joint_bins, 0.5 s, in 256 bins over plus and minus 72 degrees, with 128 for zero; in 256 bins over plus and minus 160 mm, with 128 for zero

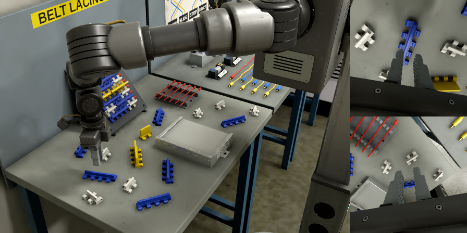R joints 110 24 -127 128 -57 -2 39, 411 -196 218, 0 0 -100, -53 -85 0, 19. L joints 86 46 -123 90 -55 -2 -21, 501 397 74, 0 0 -100, 41 -91 0, 19. Torso joints 905. Base. Camera -181 1057 815, 44 -71 -54, -85 -53 0

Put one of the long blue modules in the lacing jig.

128 128 128 128 128 128 128 43 126 128 127 126 131 128 120 43 128 128 128 128
